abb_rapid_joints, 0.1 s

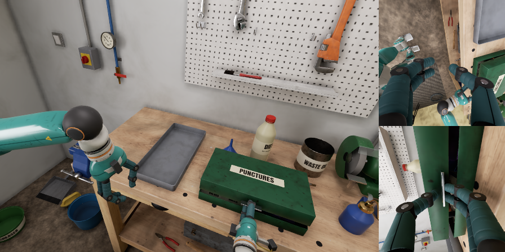R joints 101 67 -105 135 -6 -92 -62, 556 -191 78, 98 -6 -20, -20 1 -98, 8, tips 0 -13 145, 12 12 147, -12 12 147. L joints 111 80 -53 125 -67 93 57, 394 162 209, 15 -18 -97, 93 -31 20, 26, tips 0 22 145, 12 -21 147, -12 -21 146. Torso joints 426. Base. Camera 96 -93 665, 80 22 -55, 30 -95 5
T_ROB_R: MoveAbsJ [101.5,66.6,-104.5,135.3,-6.2,-91.8,-62.4], vmax, fine, tool0;
T_ROB_R: g_MoveTo 8.0;
T_ROB_R: Set_thumb [0.0,-13.0,145.1];
T_ROB_R: Set_index [11.5,12.0,146.9];
T_ROB_R: Set_middle [-11.5,12.1,146.9];
T_ROB_L: MoveAbsJ [111.3,79.6,-52.8,124.7,-67.3,92.7,57.0], vmax, fine, tool0;
T_ROB_L: g_MoveTo 26.3;
T_ROB_L: Set_thumb [0.0,22.1,145.2];
T_ROB_L: Set_index [11.5,-21.4,146.6];
T_ROB_L: Set_middle [-11.5,-21.1,146.5];
Set_torso [426.2];
Set_base [0.0,0.0,0.0];

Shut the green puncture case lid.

T_ROB_R: MoveAbsJ [100.2,65.8,-105.2,134.7,-8.7,-92.9,-61.9], vmax, fine, tool0;
T_ROB_R: g_MoveTo 6.6;
T_ROB_R: Set_thumb [0.0,-13.4,145.6];
T_ROB_R: Set_index [11.5,10.5,146.5];
T_ROB_R: Set_middle [-11.5,12.1,146.4];
T_ROB_L: Set_thumb [0.0,22.4,145.3];
T_ROB_L: Set_index [11.5,-22.0,146.2];
T_ROB_L: Set_middle [-11.5,-21.9,146.4];
